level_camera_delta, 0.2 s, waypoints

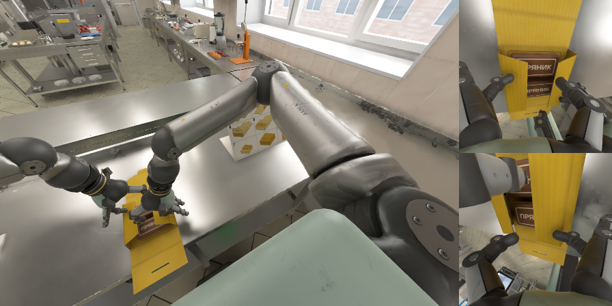R -252 531 190, -36 91 -21, 80 42 43, 52, tips 0 -36 131, 23 101 131, 0 34 134, -23 102 129. L -332 523 236, 20 97 11, 86 -23 46, 68, tips 0 43 141, 23 -103 129, 0 -43 144, -23 -102 129. Base. Camera 604, 0 74 68, 100 0 0

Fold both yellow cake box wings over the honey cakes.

R500500500500500500498t500500500i500502498m500499500r500500500 L506503503497500505506t500503503i500500500m500497505r500500500
